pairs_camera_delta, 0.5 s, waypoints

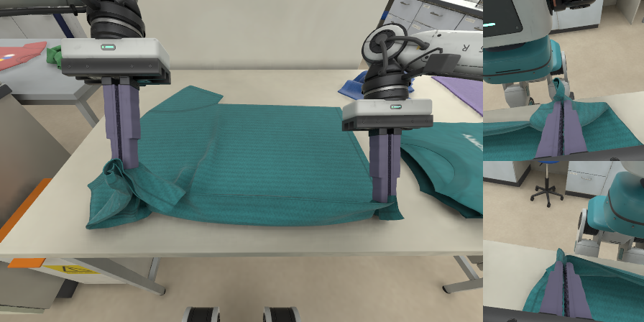R 257 61 339, 2 100 3, -100 2 -1, 4. L -174 0 282, 1 100 7, -100 1 -2, 4. Base. Head 0 49. Camera 1179, 0 -66 -75

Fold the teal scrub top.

R: position x=+0 y=-3 z=+2 rotation rx=+0.6 ry=+0.3 rz=+0.3 grip=-3 | L: position x=+0 y=-6 z=+8 rotation rx=+0.5 ry=-0.1 rz=+0.0 grip=-3 | base forward=+0 left=+0 turn_left=-0.1
